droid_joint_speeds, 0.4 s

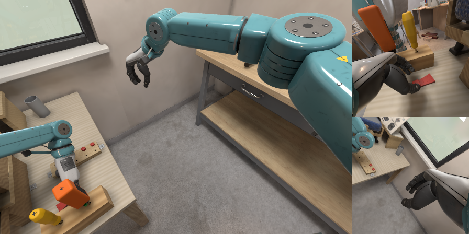R joints 106 5 -101 57 100 -49 4, 625 48 317, 0 0 -100, 66 75 0, 26, tips 15 26 124, 23 67 125, 6 67 125. L joints 78 40 -111 62 116 -91 -114, 373 347 56, -28 31 -91, 75 66 0, 38, tips 15 -20 124, 24 -73 125, 6 -74 125. Torso joints 291. Base. Camera 152 -11 644, 66 -9 -75, -14 -99 0

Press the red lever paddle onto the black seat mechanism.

[0.00, 0.00, 0.00, 0.00, 0.00, 0.00, 0.00, 0.72, 0.000, 0.000, 0.000, 0.000, 0.000, 0.000, 0.000, 0.000, 0.000, -0.06, -0.06, 0.01, -0.11, -0.02, 0.01, -0.07, 0.60, 0.000, 0.000, 0.000, 0.000, 0.000, 0.000, 0.000, 0.000, 0.000, 0.000, 0.000, 0.000, 0.000]
